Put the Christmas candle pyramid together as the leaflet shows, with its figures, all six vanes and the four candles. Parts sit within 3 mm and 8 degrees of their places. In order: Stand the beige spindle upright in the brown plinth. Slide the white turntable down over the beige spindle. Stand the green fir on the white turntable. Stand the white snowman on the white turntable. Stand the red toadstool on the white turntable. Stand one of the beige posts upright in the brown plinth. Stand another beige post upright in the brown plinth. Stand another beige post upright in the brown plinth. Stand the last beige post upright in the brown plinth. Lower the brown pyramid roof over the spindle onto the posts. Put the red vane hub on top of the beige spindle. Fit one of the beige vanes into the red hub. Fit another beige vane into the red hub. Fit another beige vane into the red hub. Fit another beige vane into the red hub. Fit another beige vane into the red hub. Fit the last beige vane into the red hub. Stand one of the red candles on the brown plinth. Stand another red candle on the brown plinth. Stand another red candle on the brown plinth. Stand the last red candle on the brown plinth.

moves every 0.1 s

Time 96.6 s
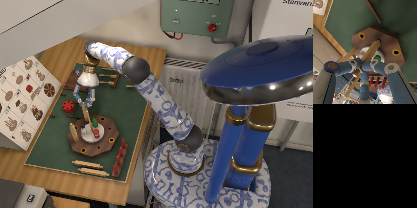C550 R420777481482584448595529513006t500485645i503501640m486507646e482700455

hold
R500498501t499513494m512486491
R500496501
R500496501t499513494i500499500
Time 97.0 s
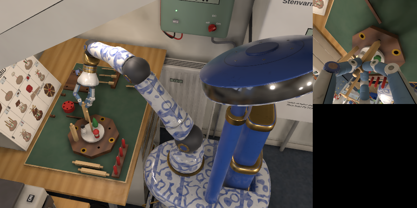C550 R420777481482584449595529513007t500485646i503502640m486507646e482700455

R501499501
R501501501
hold
hold
R500500500
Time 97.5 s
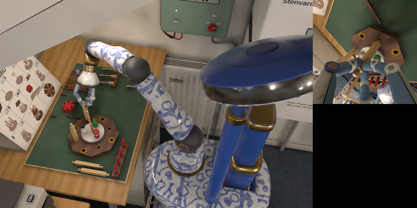C550 R420777481482584449595529513007t500485646i503501640m486507646e482700456

R499501499
R499503498t499513493i500498499m513487491
R499504498
R500504499
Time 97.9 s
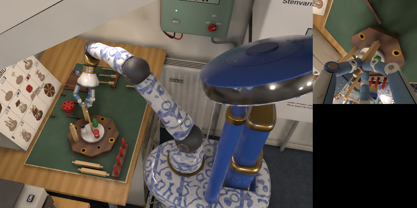C550 R419778481482584448595529513007t500485645i504500640m487508646e482700455

R500504500
R500500500
hold
hold
